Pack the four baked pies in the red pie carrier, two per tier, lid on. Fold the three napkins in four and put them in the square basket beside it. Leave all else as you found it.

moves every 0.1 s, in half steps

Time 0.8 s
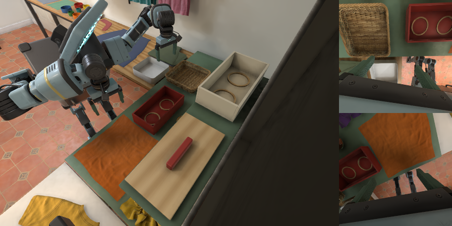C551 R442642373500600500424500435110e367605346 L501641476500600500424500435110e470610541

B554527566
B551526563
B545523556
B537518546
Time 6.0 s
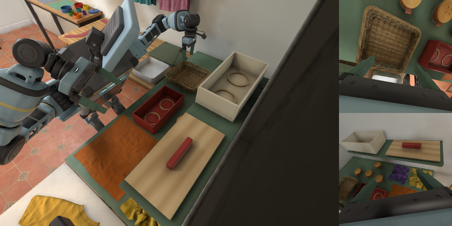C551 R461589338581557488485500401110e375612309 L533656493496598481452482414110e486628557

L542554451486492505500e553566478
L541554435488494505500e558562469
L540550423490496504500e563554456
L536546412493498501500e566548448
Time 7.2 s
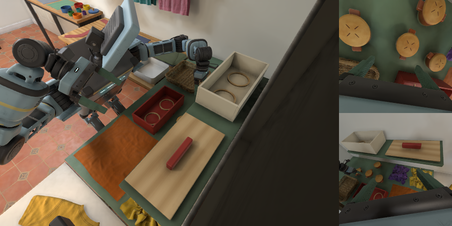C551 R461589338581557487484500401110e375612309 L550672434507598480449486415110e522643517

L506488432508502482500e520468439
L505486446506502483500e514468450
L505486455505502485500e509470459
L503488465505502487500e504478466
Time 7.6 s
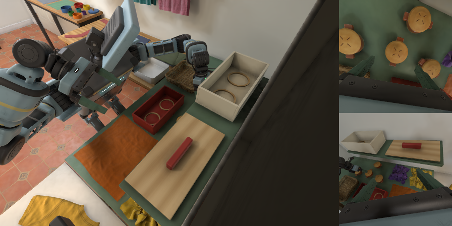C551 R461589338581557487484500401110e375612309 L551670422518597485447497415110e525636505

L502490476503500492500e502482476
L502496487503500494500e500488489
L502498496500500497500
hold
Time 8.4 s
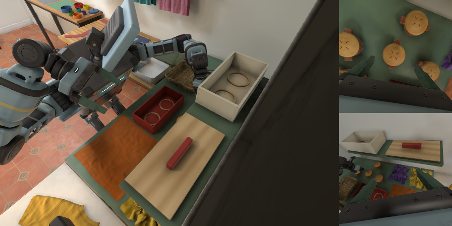C551 R461590338581557488484500401110e375612309 L552671420522597486447500415110e525634502

L514560495
L516572494
L516570494
L513558493
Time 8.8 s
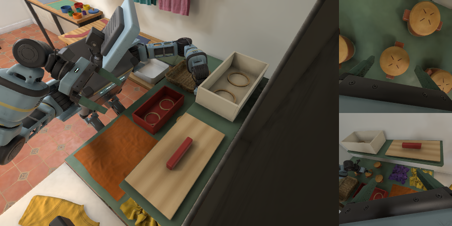C551 R461590338581557488484500401110e375612309 L555685419522597486447500415110e526640501

L510550493
L510544493
L509536495
L506526497
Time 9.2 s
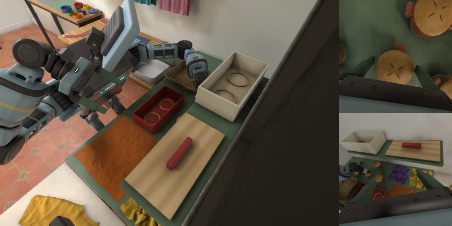C551 R461590338581557488484500401110e375612309 L557694417522597486447500415110e527644500

L503512497
hold
hold
hold
L499500501501500499497
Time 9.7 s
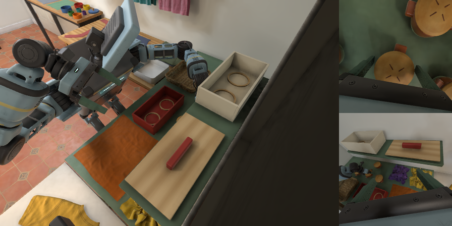C551 R461590338581557488484500401110e375612309 L557695417522597486447500415110e527645500

hold
L500500500500500500497
L500500500500500500497
L500500500500500500497
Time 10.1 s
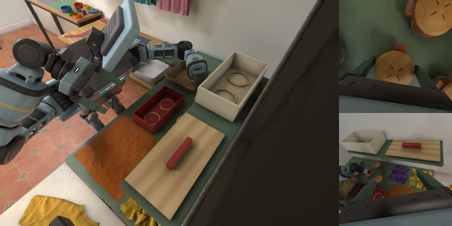C551 R461590338581557488484500401110e375612309 L557695417522597487447500415103e527645500

L500500500500500500497
L500500500500500500497
L500500500500500500497
L500500500500500500497
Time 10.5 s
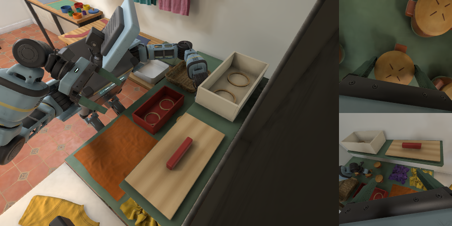C551 R461590338581557488484500401110e375612309 L557695417522597487447500415097e527645500

L500500500500500500497
L500500500500500500497
L500500500500500500497
L500500500500500500497
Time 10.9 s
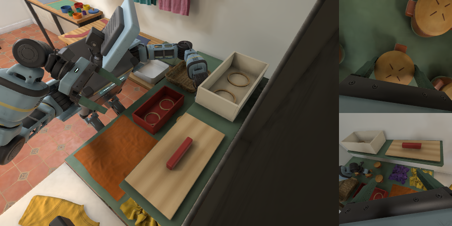C551 R461590338581557488484500401110e375612309 L557695417522597487447500415091e527645500

L500500500500500500497
L500500500500500500497
L500500500500500500497
hold
L500500500500500500497
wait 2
L499484499e500486497
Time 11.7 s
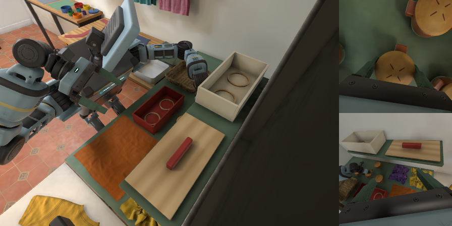C551 R461590338581557488484500401110e375612309 L557695417522597487447501415089e527645500

L497466500
L494444500
L491430502
L490422501
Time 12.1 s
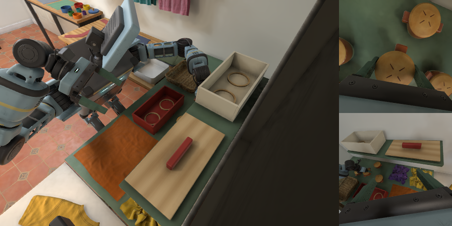C551 R461590338581557488484500401110e375612309 L556683418522597487447500415089e526640500

L484426504499500501500
L466438507499494501500
L450448511500488500500
L433468513500484500500
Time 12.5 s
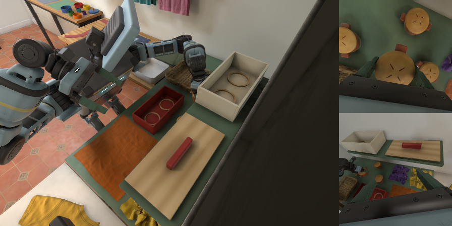C551 R461590338581557488484500401110e375612309 L547671419523597487452500412089e526635501

L424486515500482500500e495488515
L420496516500480500500e495486513
L419498518501480501500
L417498516501482501500
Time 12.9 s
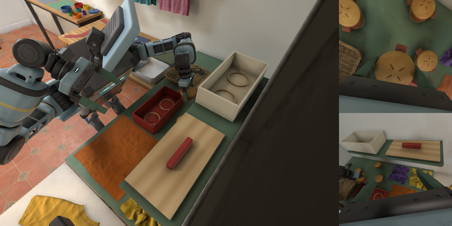C551 R461590338581557488484500401110e375612309 L530670423524597491465500406089e525632503

L417500516500482500500
L417500516500480500500
R500500500 L417498516501480501500
L419500515500480503500e499480482
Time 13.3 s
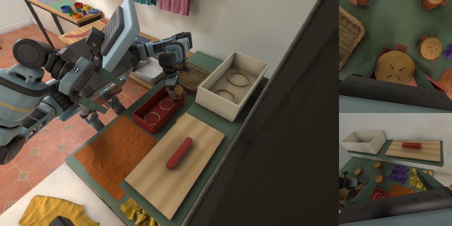C551 R461590338581557488484500401110e375612309 L512670427526597495480500402089e525630501

L423508514499480501500
L444524510500488500500
L470536506501494501500
L487536501
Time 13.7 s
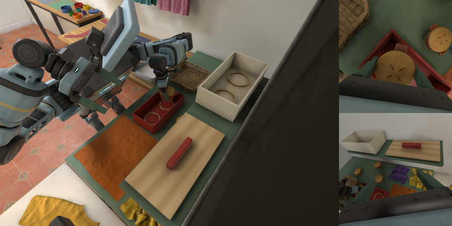C551 R461590338581557488484500401110e375612309 L502675429526597497488500401089e525630498

L496526501
L499512501
L500502500
hold
hold
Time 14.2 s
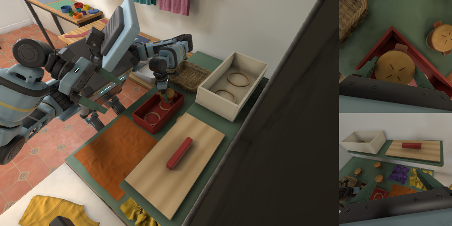C551 R461590338581557488484500401110e375612309 L502679429525597497488500401089e526632498

L500510500
L499522499
L499536499
L500544500
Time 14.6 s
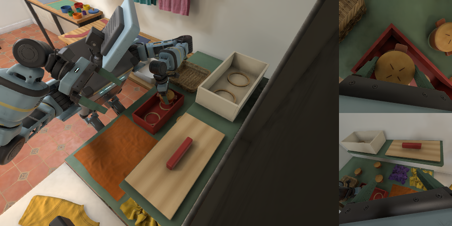C551 R461590338581557488484500401110e375612309 L502684429525597497488500401089e526635497

L500544500e501518499
L500536500e500512497
L499524499
L500516500
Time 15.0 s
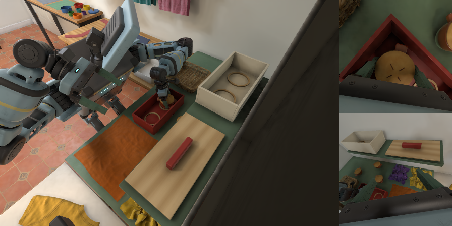C551 R461590338581557488484500401110e375612309 L502692429525597497488500401089e527638497

L500508500
L500504500
L500502500
hold
hold
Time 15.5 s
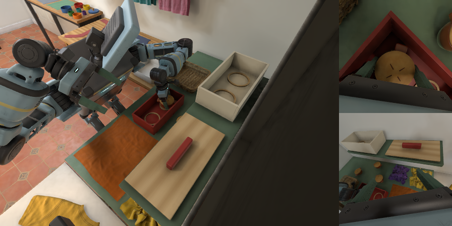C551 R461590338581557488484500401110e375612309 L502693429525597497488500401089e527639497

L500504500499500499510
hold
hold
hold
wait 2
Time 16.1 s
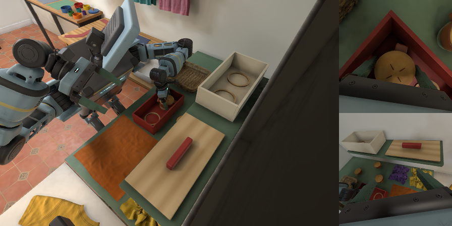C551 R461590338581557488484500401110e375612309 L502694429526596496488500401099e527639497

L500484500
L500464500
L500444500
L499432501501500501500
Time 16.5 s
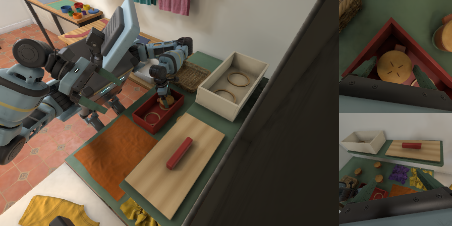C551 R461590338581557488484500401110e375612309 L502687429526596496488500401099e526636497

L503424500
L507428499e493458504
L514450498497490503500
L520474498494480508500
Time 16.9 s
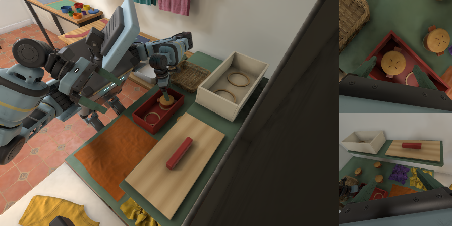C551 R461589338581557488484500401110e375612309 L503672428525597497491499400099e525628498

L524488497491472511500
L526494495490470509503
L527500497490470509500
L529504496491470511500
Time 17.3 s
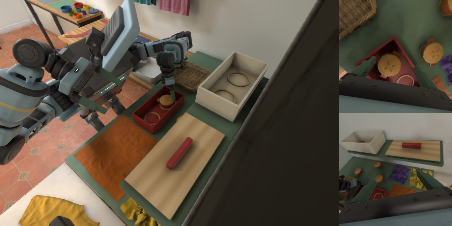C551 R461590338581557488484500401110e375612309 L509671428518598494513492401102e525630502

L531504496491468511500
L531504496490468509500
L531504496490470509500
L530504494490470509500
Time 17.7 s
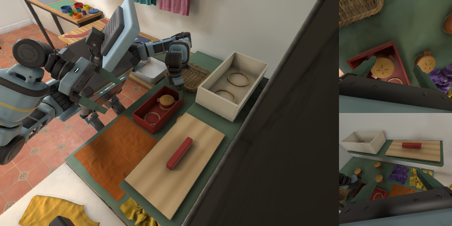C551 R461590338581557488484500401110e375612309 L516672427512599491537487408102e524633506

L530504494488470511500
L531502496488470511503e495504515
L531502496490470509500e497502511
L530502494490470509500e497504511
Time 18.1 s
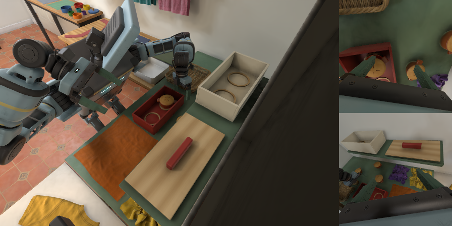C551 R461589338581557488485500401110e375612309 L522672425506599485558484420105e524634509

L533504494490470509500
L531504496491470511500
L531502493490470509500
L533502494490470509500
